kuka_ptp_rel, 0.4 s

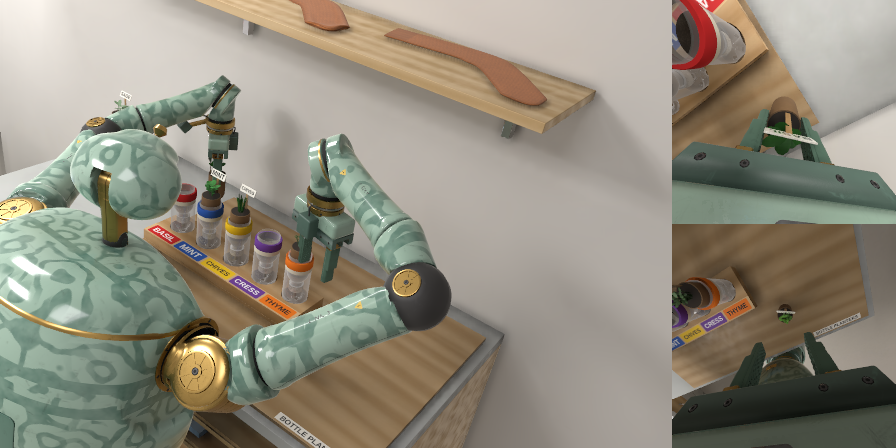R joints 154 45 -103 114 -91 120 39, 403 -192 248, 0 0 -100, -23 -97 0, 55. L joints 113 32 -82 55 -139 131 108, 655 302 130, 0 0 -100, 73 69 0, 42. Torso joints 206. Base. Camera -401 -712 929, 73 45 -52, 59 -79 15

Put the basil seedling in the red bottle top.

R: PTP_REL {A1 -0.01, A2 -0.08, A3 0.00, A4 -0.06, A5 0.01, A6 0.00, A7 0.01}
L: PTP_REL {A1 10.50, A2 2.18, A3 -7.66, A4 5.94, A5 6.68, A6 4.62, A7 -32.46}
L: GRIP(39.5)
